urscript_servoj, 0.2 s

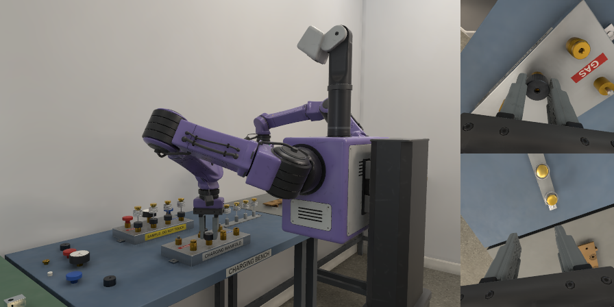R joints 142 33 20 71 113 94 -103, 577 -385 237, 0 0 -100, 98 -18 0, 50. L joints 116 36 56 115 -56 -78 36, 435 119 66, 0 0 -100, 82 57 0, 31. Torso joints 748. Base. Camera -340 908 405, 65 -75 -6, -76 -65 0
servoj([2.4766, 0.5828, 0.3425, 1.2439, 1.9763, 1.6359, -1.7895]) # right
rq_move(121) # right
servoj([2.0171, 0.6329, 0.9803, 2.0030, -0.9711, -1.3575, 0.6311]) # left
rq_move(171) # left
set_torso([0.748])
set_base([0.000, 0.000, 0.0000])

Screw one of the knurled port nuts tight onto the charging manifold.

servoj([2.4765, 0.5833, 0.3423, 1.2452, 1.9762, 1.6341, -1.7882]) # right
servoj([1.9331, 0.6712, 1.0687, 2.0014, -1.0011, -1.4399, 0.0818]) # left
rq_move(254) # left
set_base([0.000, 0.000, 0.0001])
